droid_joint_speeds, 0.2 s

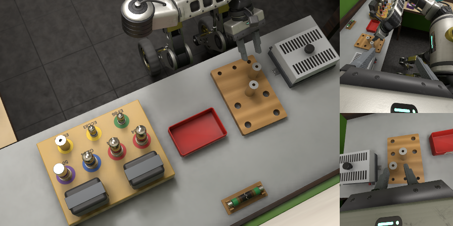R joints 97 31 -94 124 -126 84 89, 453 -50 936, 65 9 -76, 14 -99 0, 40. L joints 64 61 -4 130 -49 89 -6, 258 158 1147, 13 -80 -59, -99 -10 -8, 110. Torso joints 325. Base. Camera 857 -545 1989, -29 17 -94, 41 91 4

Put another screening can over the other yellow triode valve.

[-0.20, -0.17, -0.26, -0.12, -0.35, -0.18, 0.18, 0.64, -0.05, 0.01, 0.02, 0.02, -0.01, -0.01, -0.01, 0.00, 0.008, 0.000, 0.000, 0.00]
